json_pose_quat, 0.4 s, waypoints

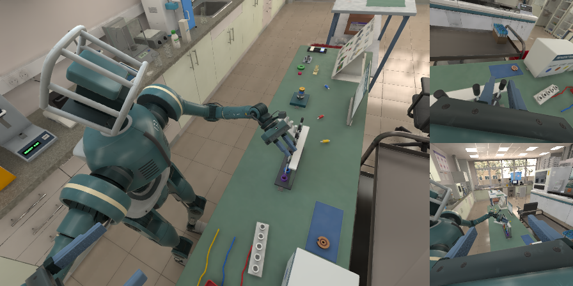R 309 -332 601, 38 92 -10, 92 -36 15, 110. L 580 214 228, 71 -52 -47, -59 -81 0, 27. Base. Camera 512 -354 924, -27 60 -75, 95 28 -12
{"right": {"position": [0.309, -0.332, 0.601], "rotation": [0.329, -0.584, -0.460, -0.583], "gripper": 0.110}, "left": {"position": [0.580, 0.214, 0.228], "rotation": [0.160, 0.814, -0.266, 0.490], "gripper": 0.027}, "base": [0.000, 0.000, 0.000]}

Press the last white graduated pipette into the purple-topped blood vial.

{"left": {"position": [0.538, 0.245, 0.262], "rotation": [0.164, 0.811, -0.275, 0.489]}}
